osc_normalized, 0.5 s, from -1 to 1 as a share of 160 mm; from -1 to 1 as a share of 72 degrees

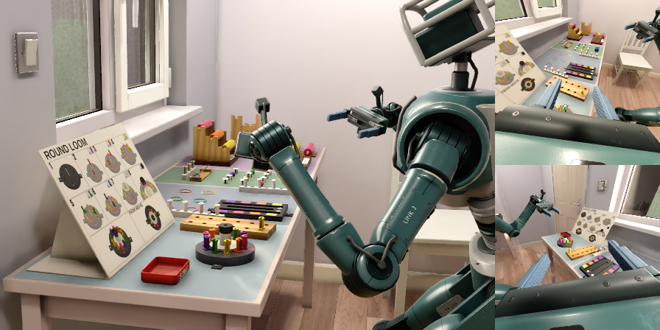R 327 -253 989, 51 86 -7, 83 -47 28, 110. L 436 232 983, 38 -87 -32, -92 -35 -16, 59. Base. Camera 20 1576 1259, 30 -93 -21, -95 -32 2

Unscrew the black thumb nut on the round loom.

[0.000, 0.000, 0.000, 0.000, 0.000, 0.000, -1.00, 0.180, -0.275, -0.203, 0.264, 0.030, -0.068, 0.14, 0.000, 0.000, 0.000]
